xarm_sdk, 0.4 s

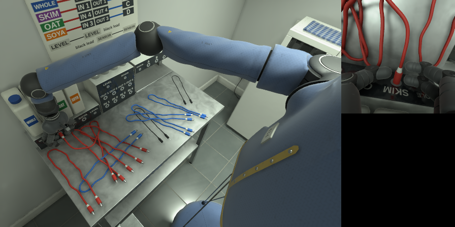R 927 89 36, 8 0 -100, 13 99 1, 24, tips 0 -24 158, 15 23 160, -15 23 160. Base. Camera 303 347 898, 22 -60 -77, -89 -45 10
arm.set_servo_cartesian([926.7, 88.7, 36.4, 179.6, 4.8, 172.7])
arm.set_gripper_position(135)
arm.move_thumb(0.0, -24.1, 158.3)
arm.move_index(15.2, 22.6, 159.8)
arm.move_middle(-15.2, 22.5, 159.8)
base.move(0.0, 0.0, 0.0)

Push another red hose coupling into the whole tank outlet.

arm.set_servo_cartesian([881.0, 104.4, 73.2, 179.6, 4.5, 180.5])
arm.move_thumb(0.0, -23.8, 158.2)
arm.move_index(15.2, 22.7, 159.8)
arm.move_middle(-15.2, 22.9, 160.0)
base.move(-0.1, 0.0, 0.0)
